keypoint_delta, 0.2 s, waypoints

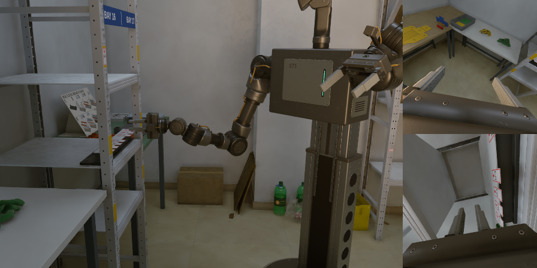R -312 357 1558, -100 0 8, 0 100 0, 24. L 356 116 919, -77 58 -28, -34 0 94, 110. Base. Camera 1380, 0 25 97, 100 0 0

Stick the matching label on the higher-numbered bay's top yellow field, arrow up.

R490580544500500502500500502 L499501500 B500500500
